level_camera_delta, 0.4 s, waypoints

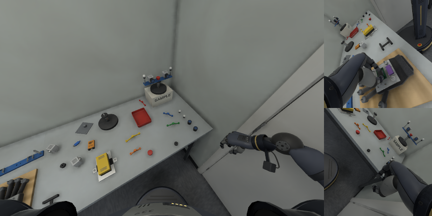R 329 546 211, 0 100 0, -76 0 65, 13, tips 15 27 124, 15 67 125, 6 43 74, -10 40 66, -22 39 59. L -695 623 -20, 1 100 0, -86 0 -50, 7, tips 15 -31 124, 15 -61 125, 7 -45 63, -11 -43 56, -22 -42 51. Base. Head 0 48. Camera 689, 0 74 67, 100 0 0

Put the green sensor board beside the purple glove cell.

R500500500500500500501t500500500i500500500m500500500r500500500l500500500 L500504500500500500493t501489497i502510497m500500500r500500500l501501501 B500500500
